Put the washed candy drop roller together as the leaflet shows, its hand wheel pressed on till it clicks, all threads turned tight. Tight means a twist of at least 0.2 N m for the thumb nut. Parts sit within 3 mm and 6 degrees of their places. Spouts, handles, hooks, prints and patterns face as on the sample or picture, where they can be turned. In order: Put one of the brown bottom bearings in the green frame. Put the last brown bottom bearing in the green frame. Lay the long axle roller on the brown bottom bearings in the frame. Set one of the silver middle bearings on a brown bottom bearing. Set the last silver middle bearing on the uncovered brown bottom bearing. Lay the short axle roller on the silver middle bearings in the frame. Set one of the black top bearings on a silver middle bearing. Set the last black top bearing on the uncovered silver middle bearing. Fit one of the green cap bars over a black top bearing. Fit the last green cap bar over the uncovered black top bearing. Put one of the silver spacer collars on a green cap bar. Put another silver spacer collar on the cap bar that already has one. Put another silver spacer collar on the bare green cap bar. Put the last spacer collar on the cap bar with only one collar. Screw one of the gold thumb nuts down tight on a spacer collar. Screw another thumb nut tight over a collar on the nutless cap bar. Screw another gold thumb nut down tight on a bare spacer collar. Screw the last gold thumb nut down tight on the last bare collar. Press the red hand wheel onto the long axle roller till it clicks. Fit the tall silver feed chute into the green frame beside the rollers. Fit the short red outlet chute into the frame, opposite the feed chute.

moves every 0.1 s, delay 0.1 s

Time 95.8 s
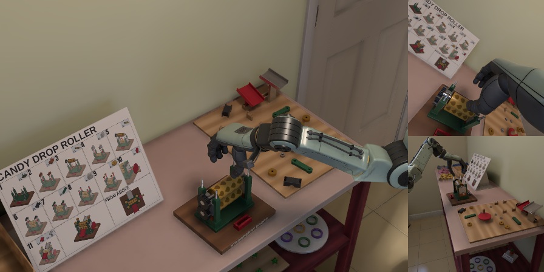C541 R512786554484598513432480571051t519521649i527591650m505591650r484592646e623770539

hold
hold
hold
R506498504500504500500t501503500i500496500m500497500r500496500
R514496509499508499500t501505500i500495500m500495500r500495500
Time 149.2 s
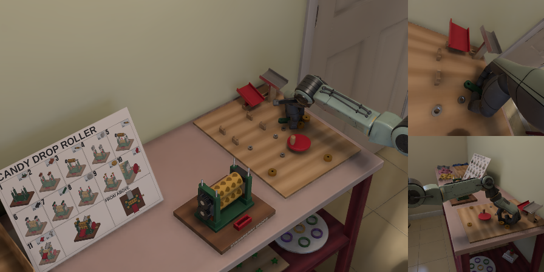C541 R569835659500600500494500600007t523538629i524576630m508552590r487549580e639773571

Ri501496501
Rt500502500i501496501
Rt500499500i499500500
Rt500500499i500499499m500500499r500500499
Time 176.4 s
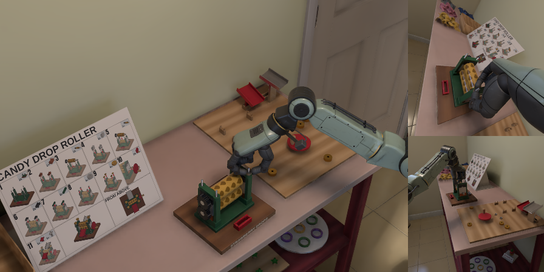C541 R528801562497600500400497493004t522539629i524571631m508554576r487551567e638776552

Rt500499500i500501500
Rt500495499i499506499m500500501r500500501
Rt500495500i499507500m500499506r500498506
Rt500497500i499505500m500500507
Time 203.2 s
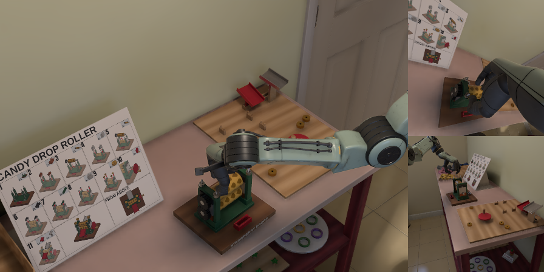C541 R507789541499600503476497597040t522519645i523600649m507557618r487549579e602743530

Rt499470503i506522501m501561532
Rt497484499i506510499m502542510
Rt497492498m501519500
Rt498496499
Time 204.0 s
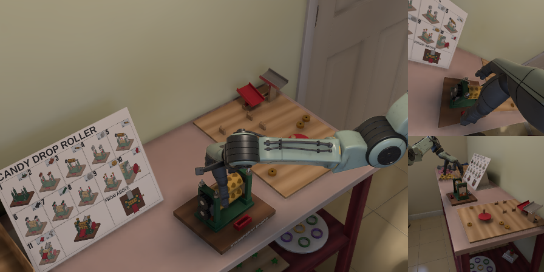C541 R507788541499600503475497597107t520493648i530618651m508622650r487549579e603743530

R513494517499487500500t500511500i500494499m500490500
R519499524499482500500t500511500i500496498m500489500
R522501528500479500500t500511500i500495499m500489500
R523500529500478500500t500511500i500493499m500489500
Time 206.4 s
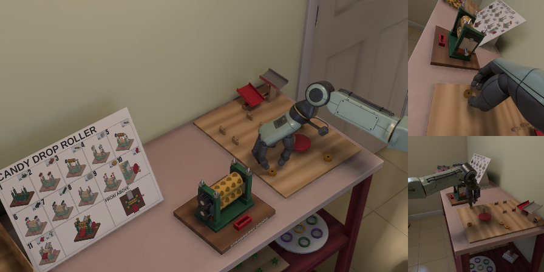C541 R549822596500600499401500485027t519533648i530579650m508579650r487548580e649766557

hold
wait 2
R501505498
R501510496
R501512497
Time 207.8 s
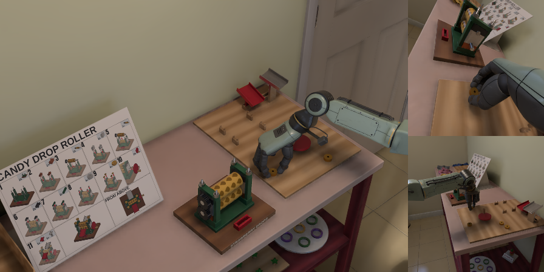C541 R550830595500600500401500485020t519536649i531575650m508575650r487548580e650766557

Rt504534485i497483493m499483491r500500496
Rt505538483i497481492m499482491
R500499500t505537483i497479492m499480491r500500496
R500494500
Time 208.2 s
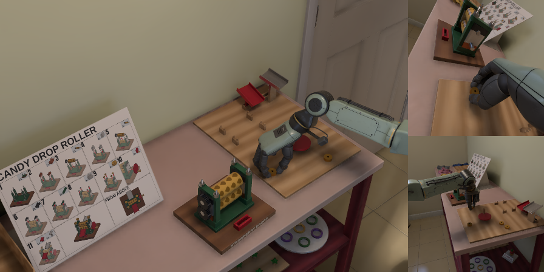C541 R550830595500600500401500485016t520539648i531574649m508575649r487548576e650766557

R500489500500499500500r500500497
R497481496500496500500r500501497
R492474492500493500500
R486467485500488499500r500501497
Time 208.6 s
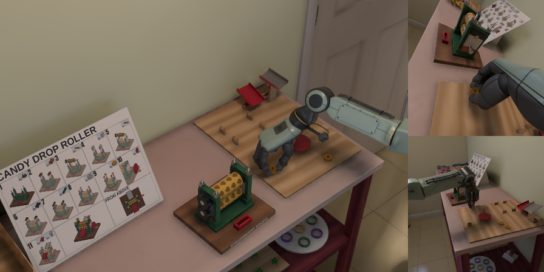C541 R549823594500600500402500481016t520539648i531574649m508575649r487549572e649766557

R482462478500483499500
R480459475499480500500r500501497
R480459475499480500500
R480458476499480500500
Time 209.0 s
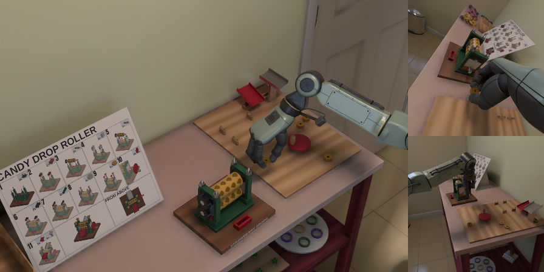C541 R541806584500600501410500456016t520539648i531574649m508575649r487550568e639763561

R480458476499480500500r500502499
R479463475499479499500
R478471473499478499500
R477481472499478500500
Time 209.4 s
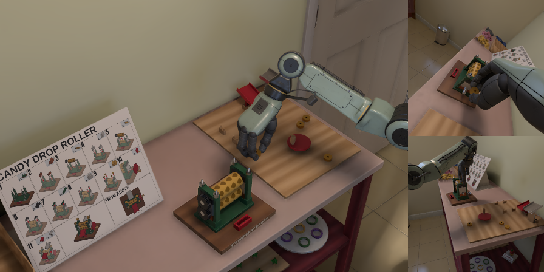C541 R532789573500600501428501430015t520539648i531574649m508575649r487552567e623756564

R477489472499478500500
R478495473500478500500
R478498473500478500500
R478500473499478500500
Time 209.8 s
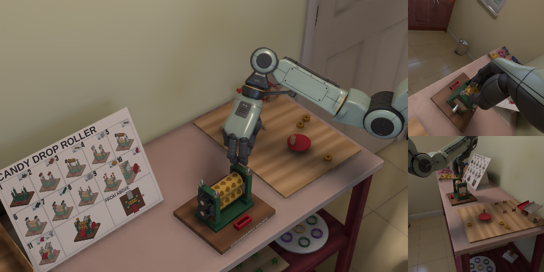C541 R522785561500600501456501410015t520539648i531574649m508575649r487552567e608747564

R478502473499478500500
R479502474500479500500
R480500476500480501500
R483500479499483501500
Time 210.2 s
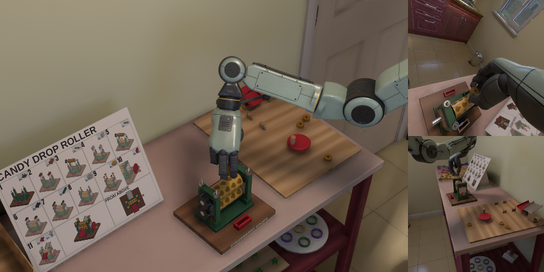C541 R512786549501600501489501401015t520539648i531574649m508575649r487552567e592733561

R486501482499486500500
R488502485500488500500
R492506490500492501500
R496511494500495500500
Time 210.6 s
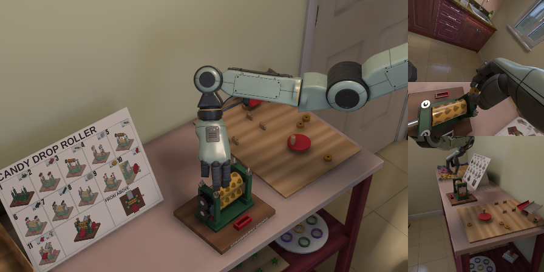C541 R506787541501600500510500401015t520539648i531574649m508575649r487552567e582720558

R498509498
hold
R500500500500500501500
hold
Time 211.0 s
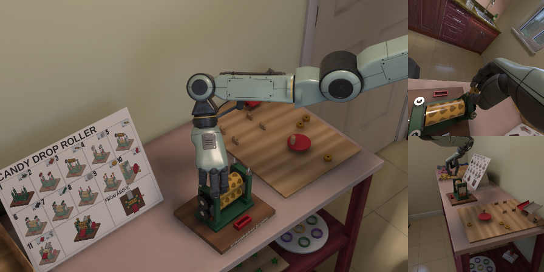C541 R505790540501600500513500401015t520539648i531574649m508575649r487552567e579716558

hold
hold
hold
R501501502
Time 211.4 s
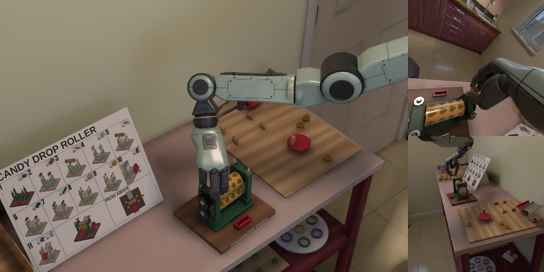C541 R505790540500600500513500401015t520539648i531574649m508575649r487552567e580717558

R502503502
R501504501
R500504501
R500502500
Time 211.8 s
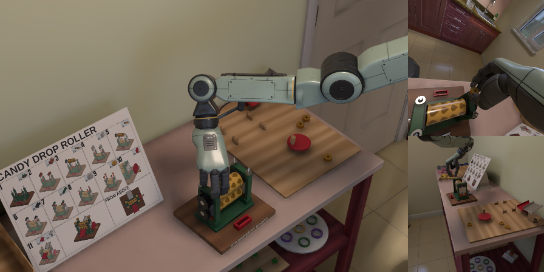C541 R506792541500600500513500401015t520539648i531574649m508575649r487552567e579716558

hold
hold
hold
R500502500
R499504500500501500500t505533486i496480493m499481491
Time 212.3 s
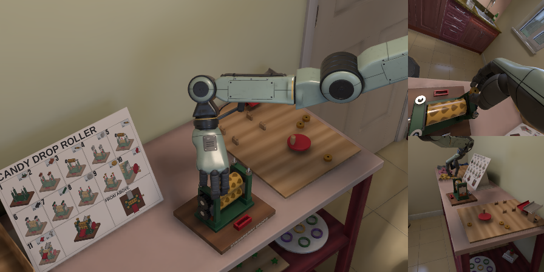C541 R506792541500600500513500401015t520539648i531574649m508575649r487552567e579716558

R499503500500507500500t504529489i496483494m499483493
R500501500500513500500t503525491i497485495m499486494
R500501500500517501500t502522493i497487496m499487495
R500501501500520500500t502520493i498488496m500489495
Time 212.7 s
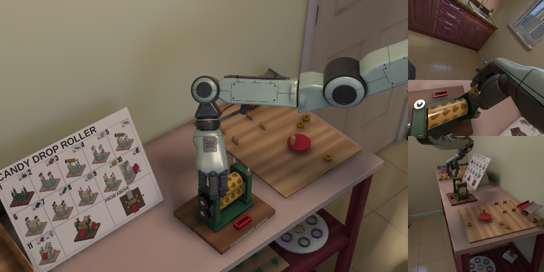C541 R506793540500600500500500400016t521538648i531574650m508574649r487552567e586726558

R500501501500522500500t501519493
R500501501500525500500t501519494m500489496
R500501501500529500500t502522493i497487496m499488495
R501501501500533501500t503527490i497485495m499486494
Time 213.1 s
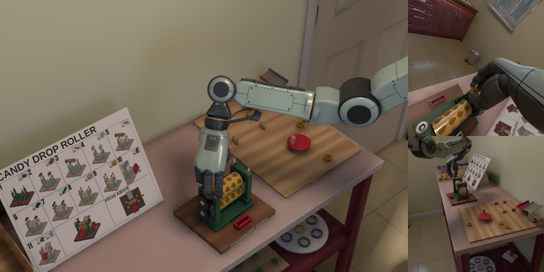C541 R506793540501600500464500407017t520538648i531574650m508574649r487552567e598740557

R501501501501535501500
R500501500501535500500
R500501500500535500500t502526491
R501501501500535500500
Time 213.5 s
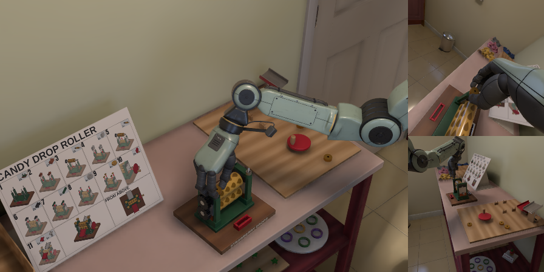C541 R506793540501600500422500438016t520538648i531573650m508574649r487552567e612751552

R501501501501534500500
R501501500501533500500t502524492i497486495m499487495
R501501500501533500500t502523492i498487495m499488495
R501501501501532500500t502522493i498487496m500488495
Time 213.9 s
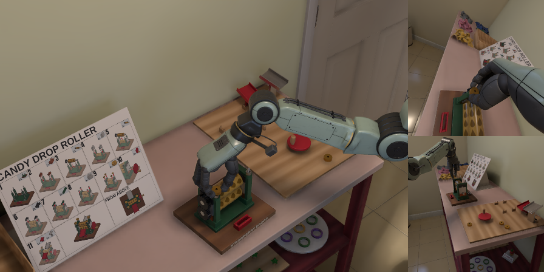C541 R506793540501600499401500485016t520538648i531574650m508574649r487552567e619756546

R501501501501531500500
R501500500501531500500
R501501500500532500500
R501501500500533499500t502521493i497488496m499489495
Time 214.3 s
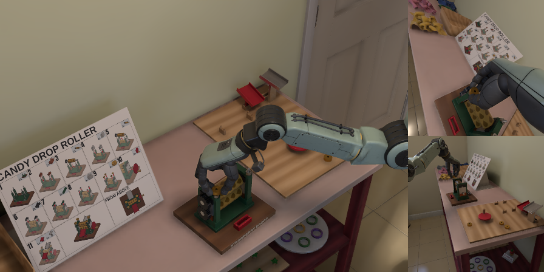C541 R506793540500600500406500533017t520538648i531573650m508574650r487552567e619756541

R501501500501534499500t502520494i497489496m499490496
R501501500501535499500t502519494
R501501500500536499500
R501501500500536499500
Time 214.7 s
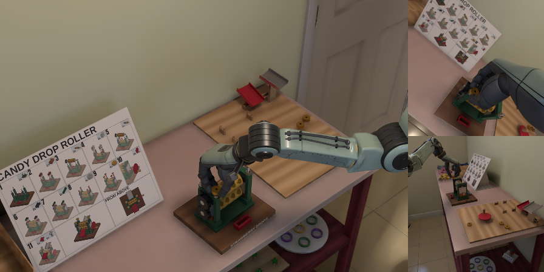C541 R506793540500600500436500577017t520537648i531573650m508574649r487552567e611750534

R501500499500535499500t502522493i498488496m500489496
R500500499500534499500
R500501499500532499500t501516495i498491497m500492497
R501500500500525499500t501504499i499498499m500497499
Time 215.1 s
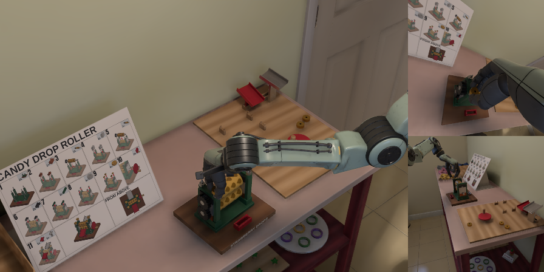C541 R506793540500600500484500599017t519538648i531573650m508574650r487552567e597738529

R501500500500516499500t501499500i500501500m499500500
R501500500500501500500t500499500
R501500499500487500500i500501500m500501500
R501500500500475500500t500499500
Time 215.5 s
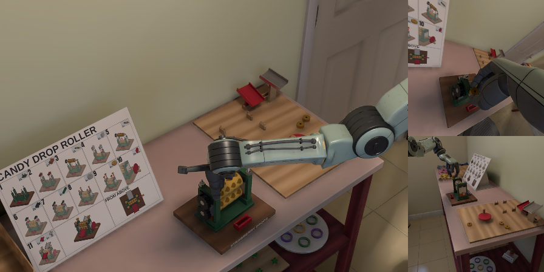C541 R506793540500600500498500600021t520535649i531576650m507575650r487552567e596737528

R501500500499468500500t500497500i499502500m500503500
R500500500499465500500m500503499
R500500500500464501500i499501499m500503499
R501500501500464501500m500501500
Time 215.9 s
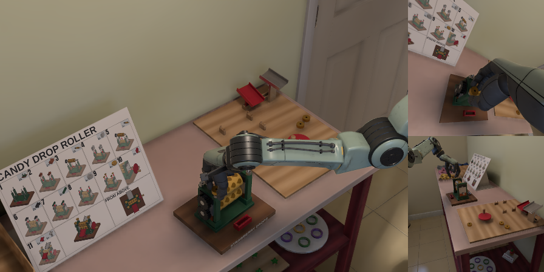C541 R506793540501600500451501587026t520533649i530578650m508578649r487552567e609749533

R501500501500464501500t500501500
R500500501499465500500i501500500
R500500501499466500500
R500500501499467501500
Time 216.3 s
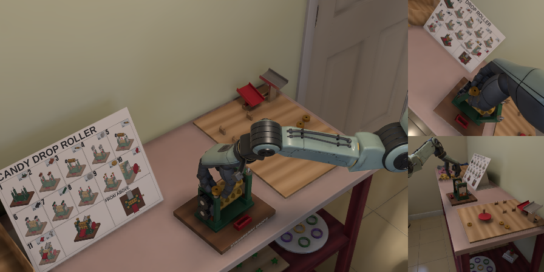C541 R506793540501600500413501549026t520533649i531579650m508579650r487552567e618755540

R500500501499468501500r500499503
R500500501499468500500r500498506
R500500501499469500500r500499506
R499500501499469500500t500499500r500499507
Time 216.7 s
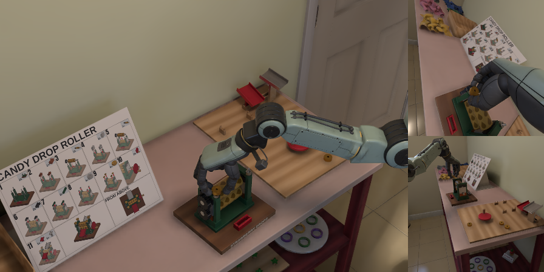C541 R506793540501600500400501501026t520534649i531579650m508579650r487551571e620756546

R499500501499468500500r500498505
R499500501499467500500r500498504
R500500501499467500500r500499503
R500499501499466500500
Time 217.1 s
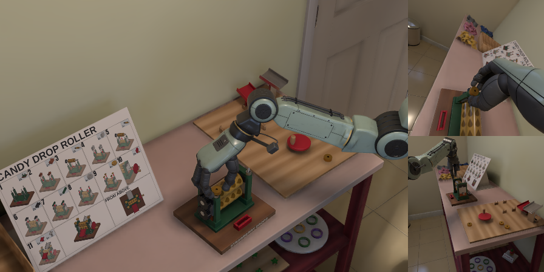C541 R506793540500600501412500453027t520533649i531579650m508579650r487548578e613752551

R499500501499465499500
R499500501500464499500
R499499500500465500500
R499499500499467500500
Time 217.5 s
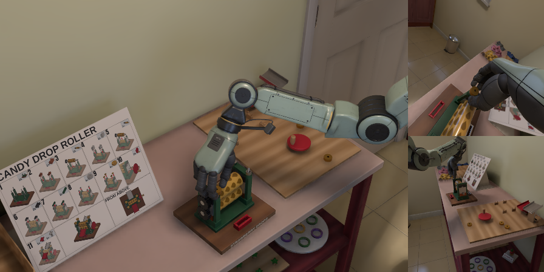C541 R506794541500600501449500414027t520533649i531579650m508579650r487549579e600742556

R500499500499472499500
R500499500500477499500
R500499500500479500500
R499499500500481500500t500503500i500498500m500498500
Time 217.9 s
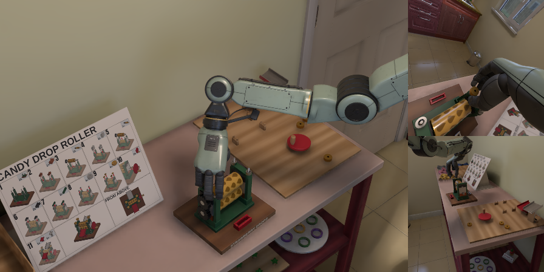C541 R506793541500600500488500401027t520533649i531579650m508579650r487549579e587728558

R499500500500483500500t500505500i500496500m500495500
R500500500500486500500
R500499501501492500500t500504500i500501500m500496500
Rt500507498i499497499m500497499
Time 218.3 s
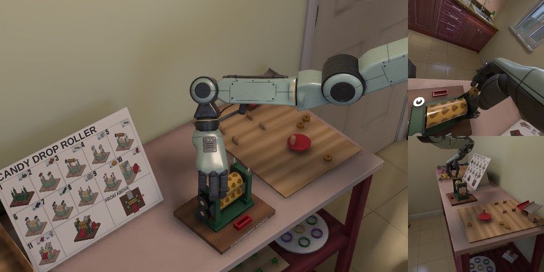C541 R505793540500600500513500401021t520536649i531577650m508575650r487549579e579715558

Rt502521493i498488497m500490496r500500497
R501500500t502527490i498484495m500487494
Rt503525491r500500496
Rt503525491m499487494r500500497
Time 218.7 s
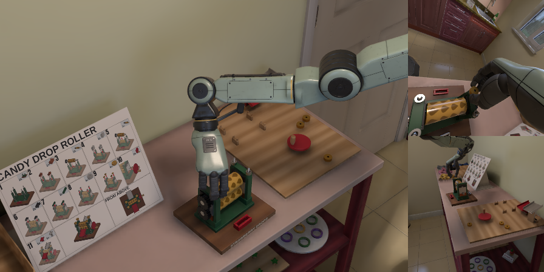C541 R505793541500600500513500401016t519539648i532576650m508574650r487549577e579715558

R501499500500501499500t504529489i497484495m499485494r500500497
R501499500500506499500t504528489i497485495m499487494r500500497
R501500500500511500500t504524491i497487496m500489495r500501497
R502499500499516501500t504526491i497486496m500489495r500501497
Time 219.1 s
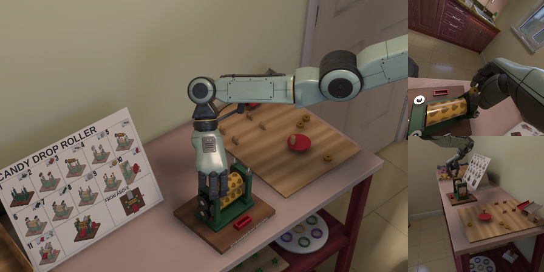C541 R505794541501600500507500400015t519539648i532575650m507573649r487549573e582721558

R502499500499520500500t504527490i497485495m500488495r500501497
R502500500500521500500r500501497
R502500499500523500500t504524491i497487495m500489495
R502500499500528500500t504522493i497487496m500490496r500501498
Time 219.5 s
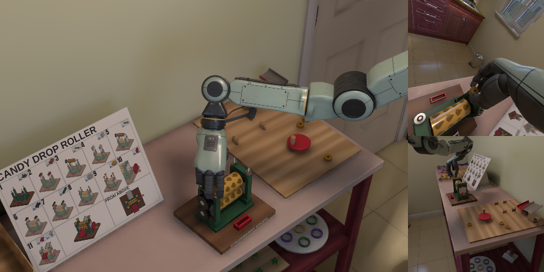C541 R506793541500600500477500403016t519539648i531575650m507573649r487550569e594736557

R502500499500532500500t504522493i498488496r500501499
R502500499501535500500
R502500499501536500500t504521493m501491496
R502500499500535500500
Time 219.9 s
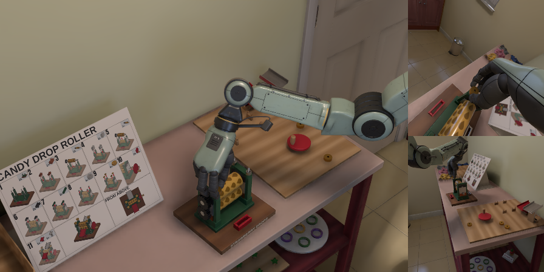C541 R506793541501600500433501426016t519539648i532575650m507573650r487551567e608749553

R502500499500535500500t504519493i497488496
R502500498501534501500
R501500498501533501500t503520493
R501500498500533500500t503524492i497486495m500488495
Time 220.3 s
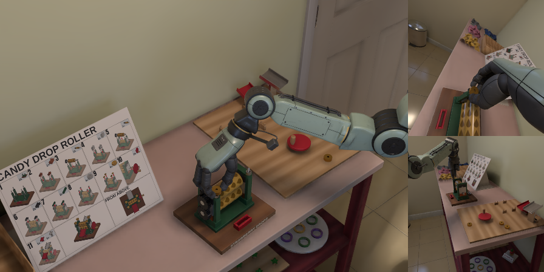C541 R506794541500600500405500470016t520539648i531576650m508574650r487551567e618755548

R501500498500532500500t504527490i497484494m499487494
R501499498501531500500
R500499498501531500500
R500499498501532500500t504528489i497483494
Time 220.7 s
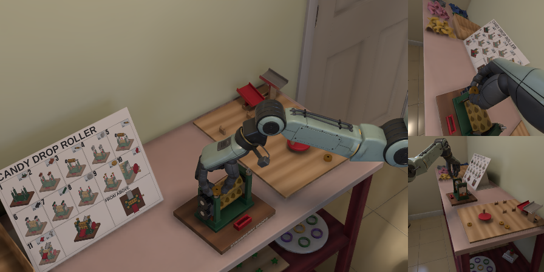C541 R506794540500600499403501524016t520539648i531576650m507573649r487551567e620756542

R500499498501533500500
R499499498501534499500
R499499498501536499500
R499499499501536500500
